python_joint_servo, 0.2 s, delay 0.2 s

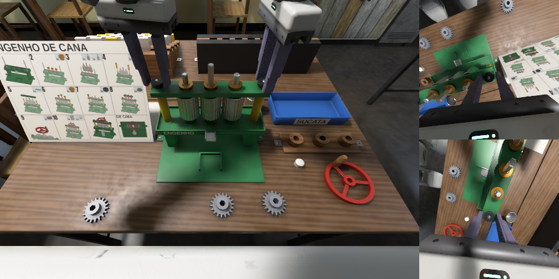R joints 112 27 -100 84 -71 92 -45, 502 -131 239, 0 0 -100, 98 18 0, 39. L joints 107 27 -93 84 104 -96 46, 502 126 240, 1 0 -100, 19 98 0, 39. Torso joints 331. Base. Head 0 55. Camera 142 0 509, 57 0 -82, 0 -100 0
right.servo_j([1.948, 0.478, -1.741, 1.464, -1.242, 1.614, -0.787])
right.gripper.move(0.039)
left.servo_j([1.871, 0.473, -1.623, 1.462, 1.821, -1.683, 0.806])
left.gripper.move(0.039)
torso.move(0.331)
base.move(0.000, 0.000, 0.000)
head.move(0.000, 0.961)

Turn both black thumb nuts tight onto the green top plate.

right.servo_j([1.907, 0.484, -1.679, 1.464, -1.281, 1.650, -1.732])
left.servo_j([1.925, 0.466, -1.702, 1.455, 1.878, -1.639, 1.738])
